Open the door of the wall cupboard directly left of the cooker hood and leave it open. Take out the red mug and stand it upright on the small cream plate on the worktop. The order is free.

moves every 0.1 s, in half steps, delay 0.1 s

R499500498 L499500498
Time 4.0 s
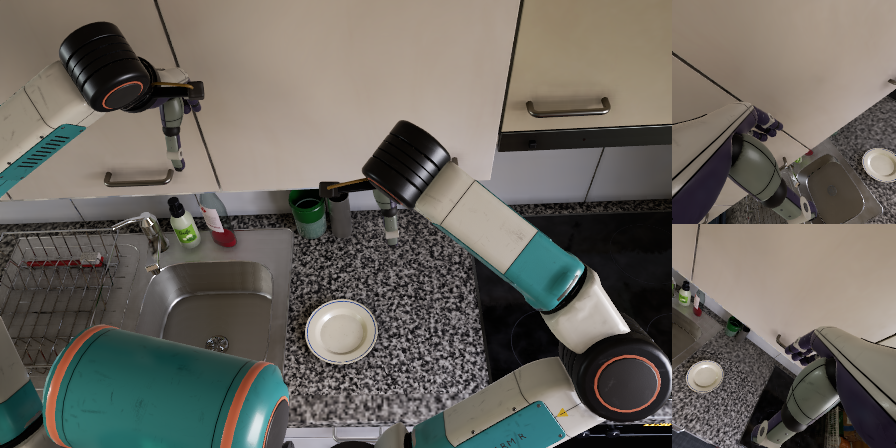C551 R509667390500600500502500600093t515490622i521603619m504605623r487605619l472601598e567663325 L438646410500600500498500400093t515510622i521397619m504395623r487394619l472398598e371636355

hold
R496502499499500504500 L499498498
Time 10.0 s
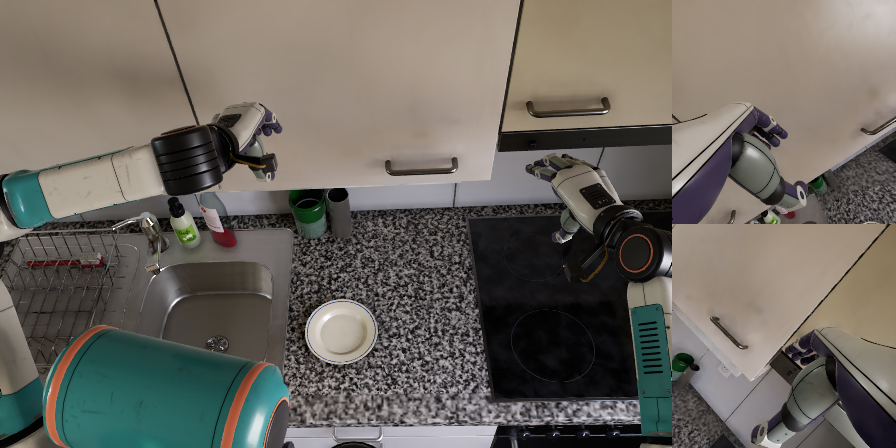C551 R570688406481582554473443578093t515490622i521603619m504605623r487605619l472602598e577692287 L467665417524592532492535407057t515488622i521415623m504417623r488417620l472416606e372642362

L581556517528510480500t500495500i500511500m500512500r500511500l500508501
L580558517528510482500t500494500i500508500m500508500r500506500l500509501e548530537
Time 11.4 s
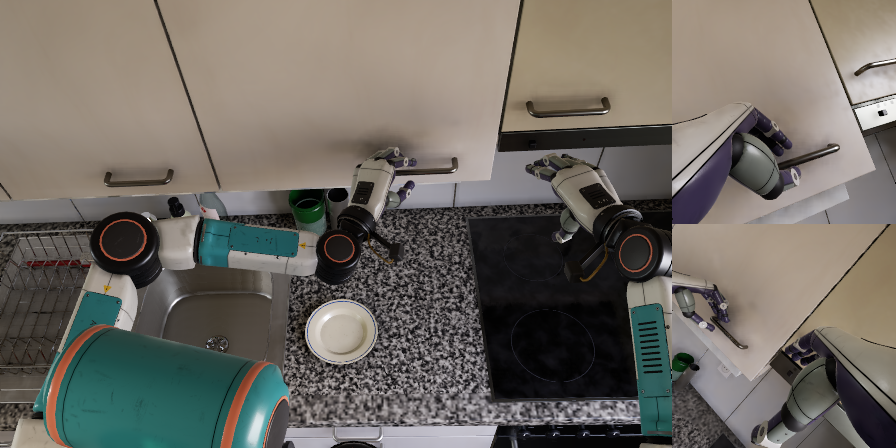C551 R570688406481582554473443578093t515490622i521603619m504605623r487605619l472602598e577692287 L519701436558551564498579439024t515471622i521432623m504433623r488434620l472432608e409682386

L510508512499500498500i500507499m500506500r500506500e511526503
L507506509t500495500i500505499m500505500r500506500l500499500e505524503
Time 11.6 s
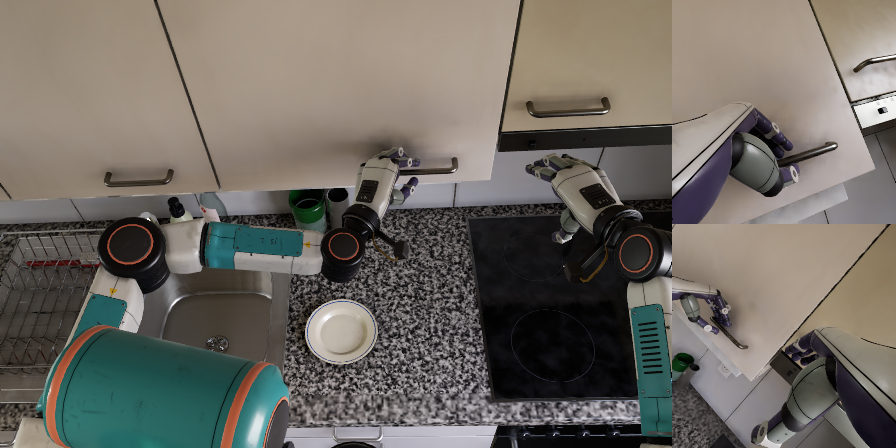C551 R570688405481582554473443578093t515490622i521603619m504605623r487605619l472602598e577692287 L521702438558550564499579439015t515467622i521436623m504437623r488438620l473434608e411686387

L506506507t500496500i500504500m500506500r500506500e505526503
L504506507t500496500m500506500r500506500e501522502
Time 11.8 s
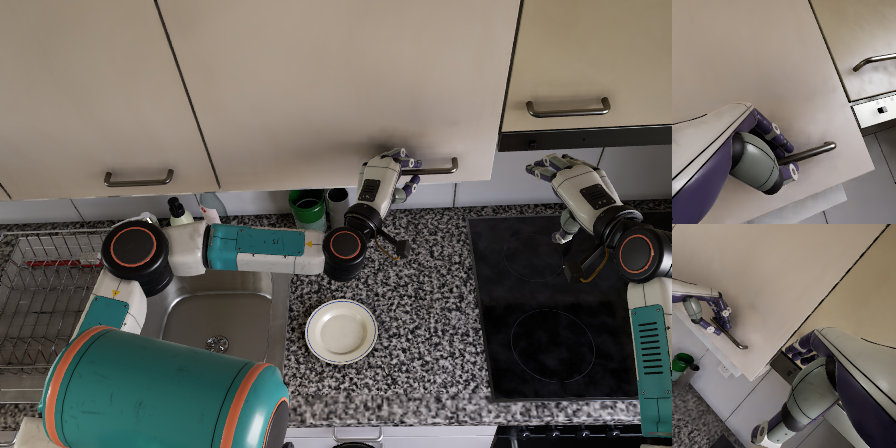C551 R570688405481582554473443578093t515490622i521603619m504605623r487605619l472602598e577692287 L522703438559550564499579439010t515465622i521440622m504440623r488442620l474434608e411689387

Lt500501500i500501500m500505500r500506500
Li500502500m500502500
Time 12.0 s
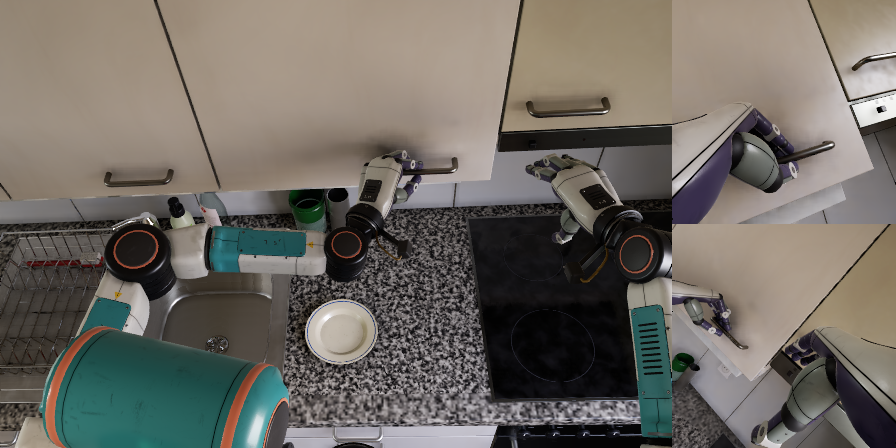C551 R570688405481582554473443577093t515490622i521603619m504605623r487605619l472602598e577693287 L522703439559550564499579439007t515464623i521441622m504443623r488445620l474435607e412691387

Li500505499m500500499
hold
Lt501489496i500505499m500505498r500501500 E500498
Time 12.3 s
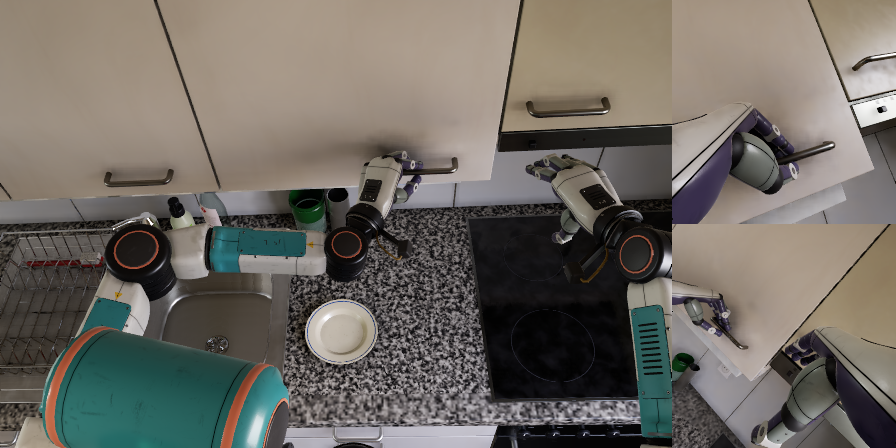C551 R570688405481582554473443577093t515490622i521603619m504605623r487605619l472602598e577693287 L522703439558550564499579439008t515466622i521442622m504444623r488448620l474435607e412691387

Lt503472486i499513495m500510496l498499500 E496483
Lt506459475i498522491m501514494l498501500 E490456
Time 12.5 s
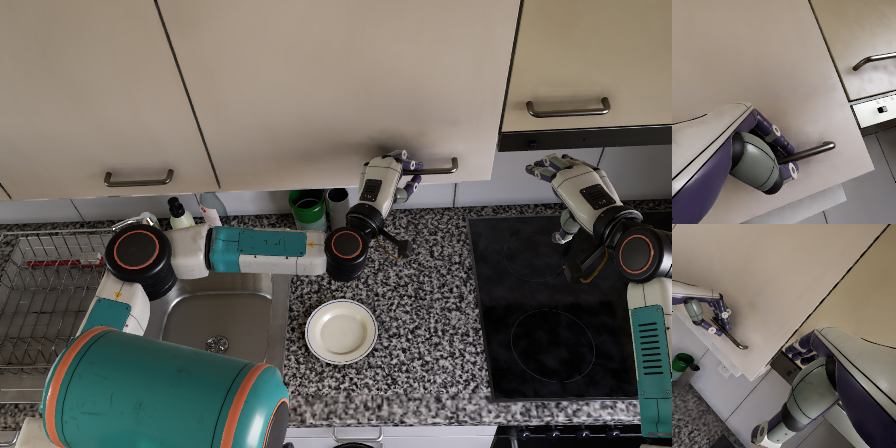C551 R570688405481582554473443577093t515490622i521603619m504605623r487605619l472602598e577693287 L522703439558550564499579439005t515464622i521443622m504445623r488448620l474435607e412691387

Lt507459473i498524489m501514493 E482422
Lr501505497 E476391
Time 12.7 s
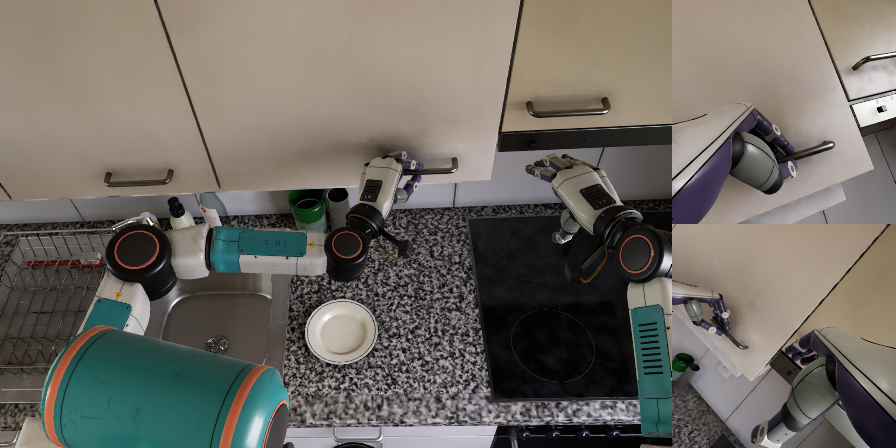C551 R570688405481582554473443577093t515490622i521603619m504605623r487605619l472602598e577693287 L522703439558550564499579439003t515462621i522443622m504446623r488448620l475435607e412691387

Li498525489m502514493r501507497l498502500 E471369
Lr501507497 E469360
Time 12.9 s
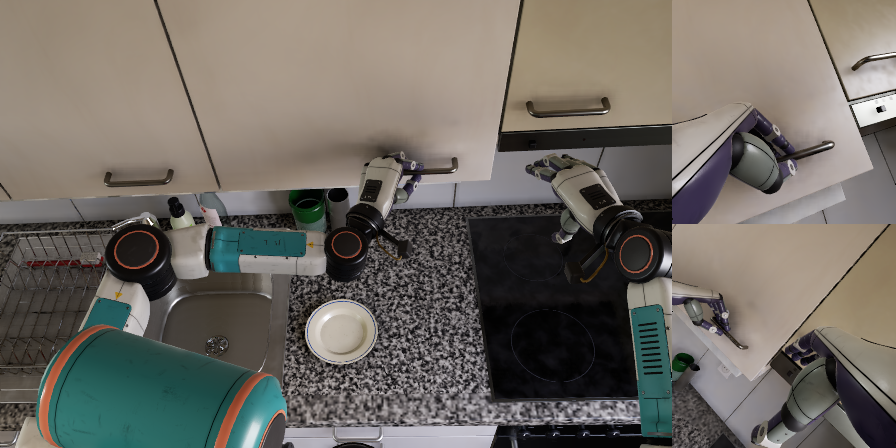C551 R570688405481582554473443577093t515490622i521603619m504605623r487605619l472602598e577693287 L522703439559550564499579439002t515462621i521443622m501447622r488449619l474435607e412691387

Lr501505498 E470365
L498502505 E474383
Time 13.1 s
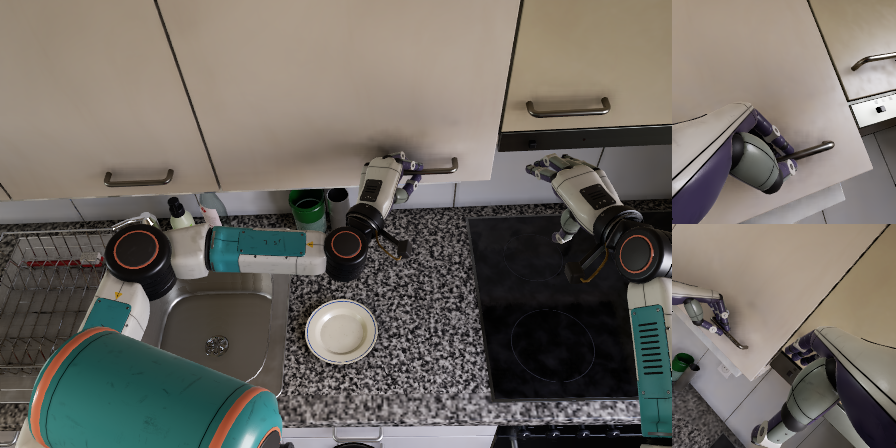C551 R570688405481582554473443577093t515490622i521603619m504605623r487605619l472602598e577693287 L522703439559550563498579439002t515462621i520443622m501447623r488450619l474436607e412691387

E481413
E489449
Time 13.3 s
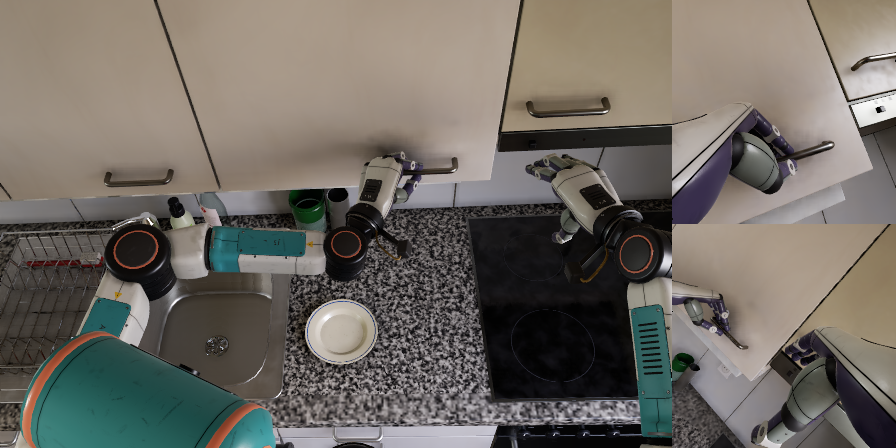C551 R570688405481582554473443577093t515490622i521603619m504605623r487605619l472602598e577693287 L522703439559550563498579439002t515462621i520443621m501447623r488450619l474436607e412691387

hold
hold
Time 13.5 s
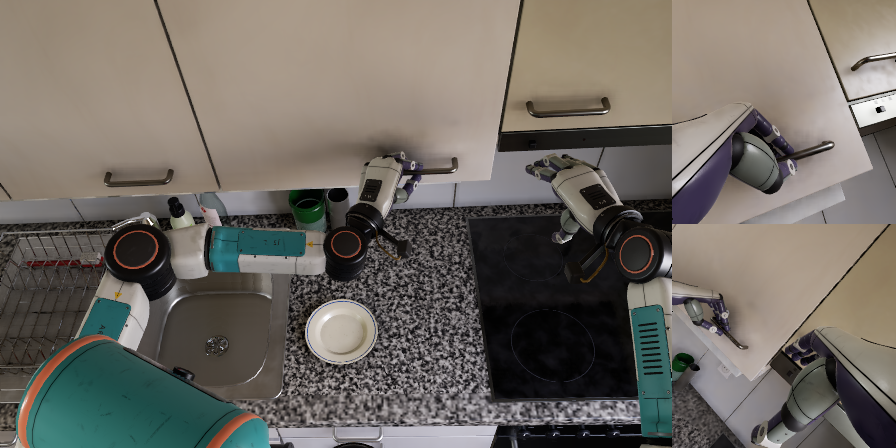C551 R570688405481582554473443577093t515490622i521603619m504605623r487605619l472602598e577693287 L522703439559550563498579439002t515462621i520443621m501447623r488450619l474436607e412691387

hold
hold
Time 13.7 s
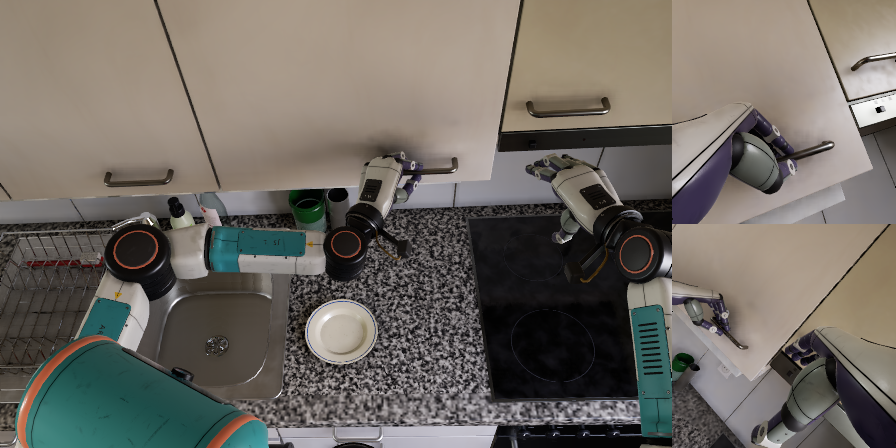C551 R570688405481582554473443577093t515490622i521603619m504605623r487605619l472602598e577693287 L522703439559550563498579439002t515462621i520443621m501447623r488450619l474436607e412691387

Lt506460473m504514492r500504498l498502500
hold
L496502502
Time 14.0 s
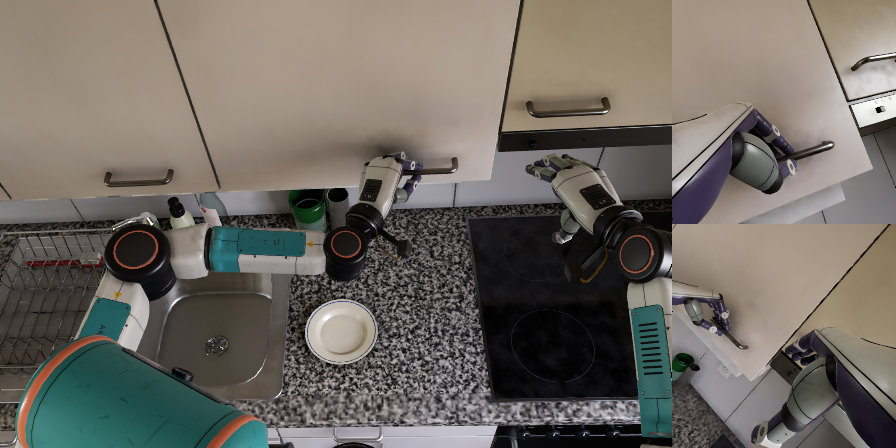C551 R570688405481582554473443577093t515490622i521603619m504605623r487605619l472602598e577693287 L522703439559550563498579439002t515462621i520443621m502447623r488450619l474436607e412691387

L496502493500502500500e495510503
L494502481500506500500e482518505
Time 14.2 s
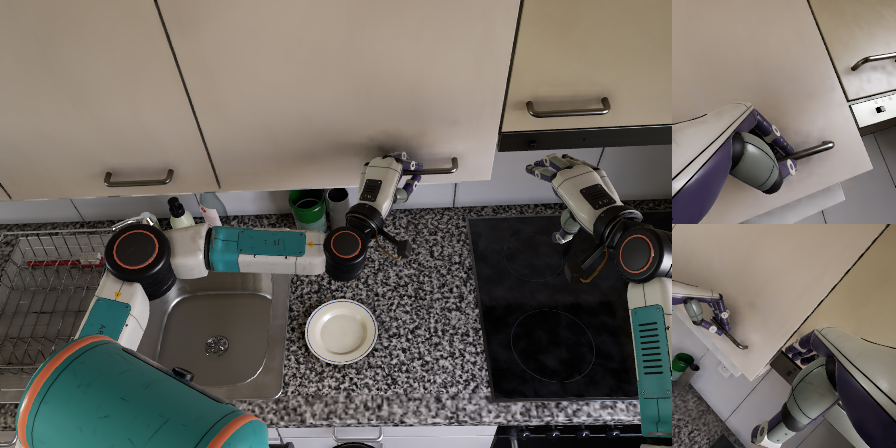C551 R570688405481582554473443578093t515490622i521603619m504605623r487605619l472602598e577693287 L522703439559550563498579439002t515462621i520443622m503447623r488450619l474436607e412691387

L490502460497512499500e472520506
L487502443497516499500t506461474i499526488r501503499l497502500
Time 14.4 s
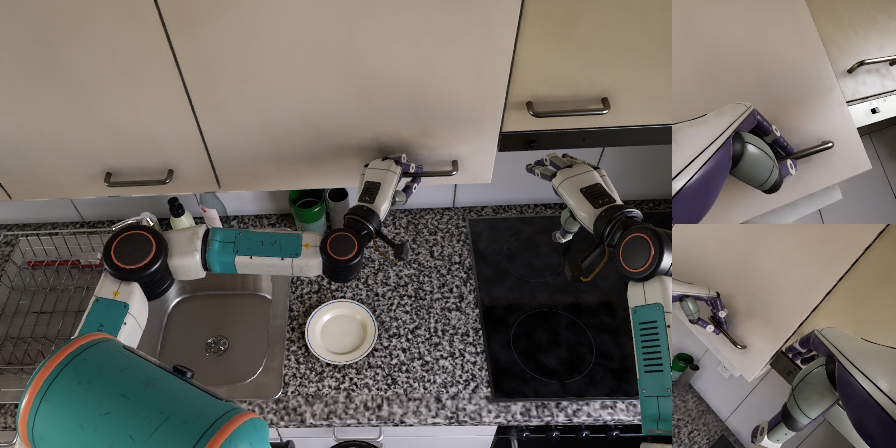C551 R570688406481582554473443578093t515490622i521603619m504605623r487605619l472602598e577692287 L522703435562550560495579439002t515462621i520443622m503446623r488450619l474436607e408694388

L480502426499520498500
L474502419499526498500e446498505
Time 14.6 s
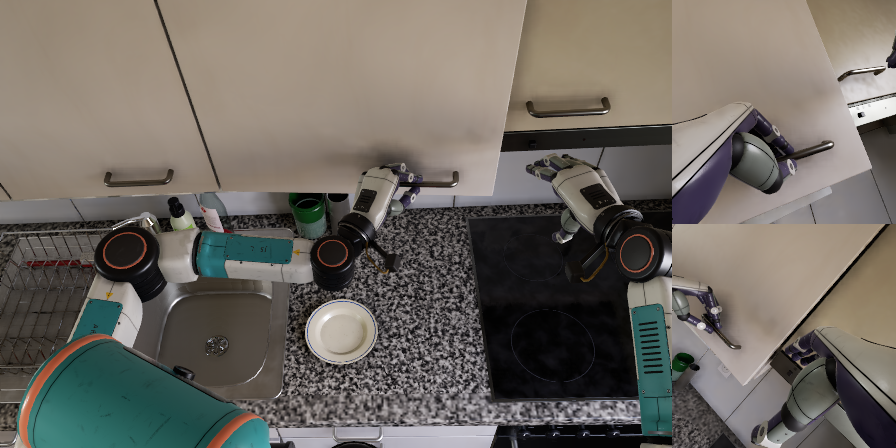C551 R570688406481582554473443578093t515490622i521603619m504605623r487605619l472602598e577693287 L520703427567550555491579440002t515462621i521443622m503446623r488450619l474436607e403695389

L467502411498530501500e436494503
L462502409498530501500e432496501
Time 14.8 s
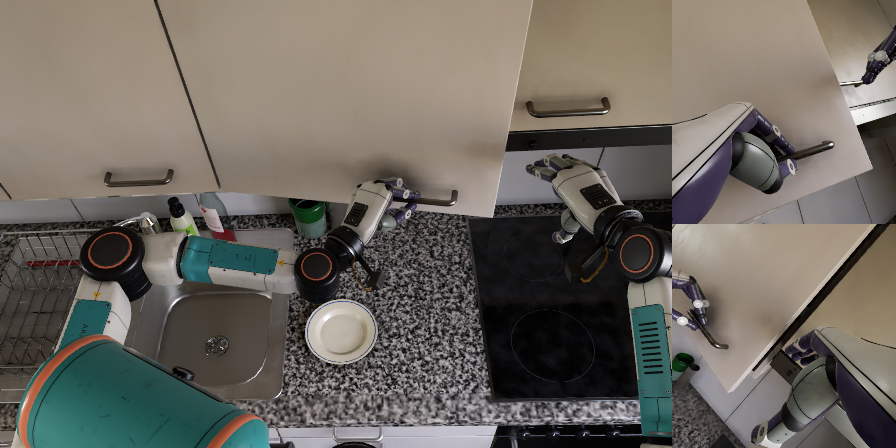C551 R570688405481582554473443578093t515490622i521603619m504605623r487605619l472602598e577693287 L518703420571550550486579441002t515462621i522443622m503446623r488450619l474436607e400695389

L455502410497530499500e428502498
L450502413497532499500e422504495
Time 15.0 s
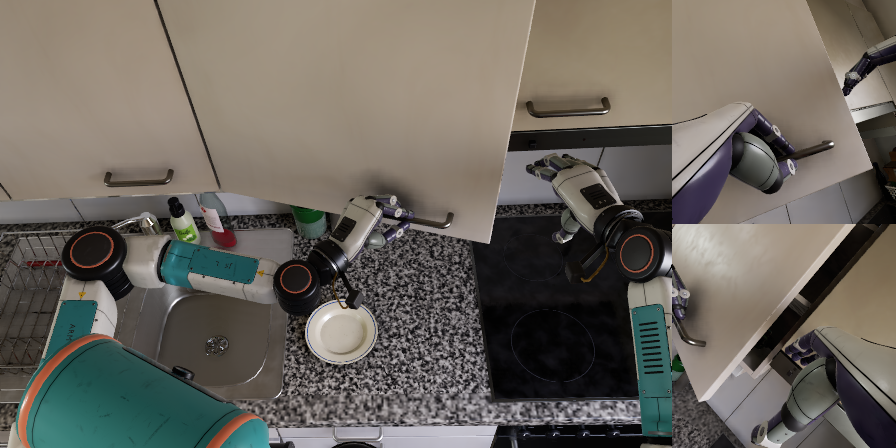C551 R570688405481582554473443578093t515490622i521603619m504605623r487605619l472602598e577692287 L514703410576550541479579443002t515462621i522443622m503446623r488450619l474436607e393694389

L445502416500532500500e422502490
L440502419500530500500e420506487
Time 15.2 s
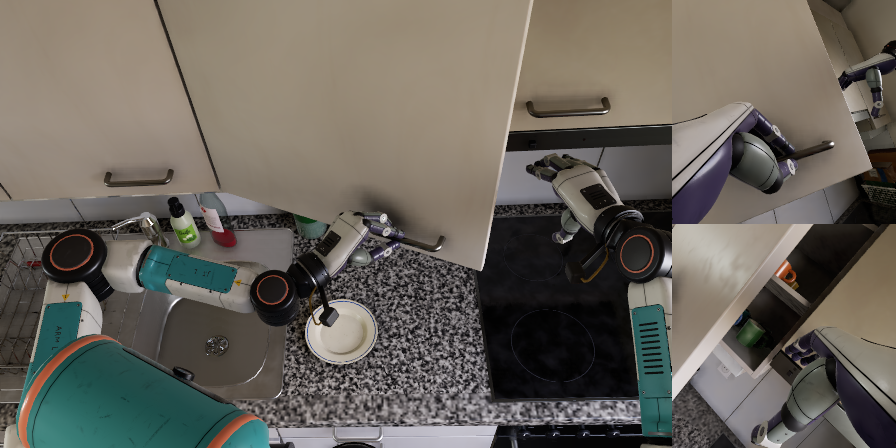C551 R570688405481582554473443578093t515490622i521603619m504605623r487605619l472602598e577693287 L509703400581550532472579446002t515462621i522443622m503446623r488450619l474436607e385695389

L434502422497530499500e412504482
L429502425497532499500
